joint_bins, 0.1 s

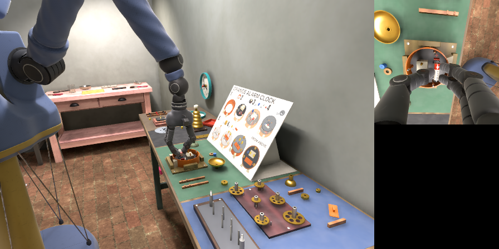R joints 23 136 -86 120 -28 17 -39, 98 -824 869, -1 4 -100, -56 83 4, 8, tips 0 -15 176, 15 15 178, -15 15 178. Torso joints 628. Base. Camera -760 -1134 1281, 90 29 -32, 29 -96 -6

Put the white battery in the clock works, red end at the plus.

128 127 127 128 128 127 128 0 128 128 128 128 128 128 128 128 128 128 128 128 128
